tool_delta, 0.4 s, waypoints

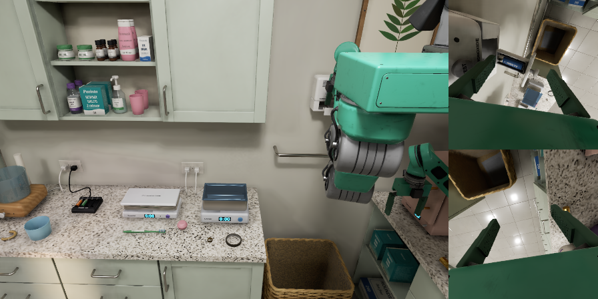R 693 688 871, 0 100 0, 100 0 -2, 104. L 458 369 1154, 1 96 29, -2 29 -96, 104. Base. Camera 1668, 0 44 90, 100 0 0

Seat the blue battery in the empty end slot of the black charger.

R500500500 L500498513500500500500
